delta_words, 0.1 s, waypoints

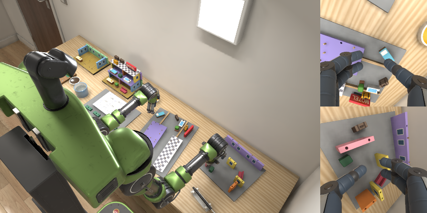R 321 1266 707, 45 82 35, 72 -56 40, 24, tips 0 -21 145, 12 20 146, -12 20 146. L -33 1265 1057, 0 100 0, 30 0 95, 37, tips 0 27 145, 12 -27 146, -12 -26 146. Base. Camera 2233, 1 76 65, 100 -1 0

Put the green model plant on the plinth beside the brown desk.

R right 0 L right 33 near 17 tipaway 0 close 7t500497500i500502500m500502500 B501501500
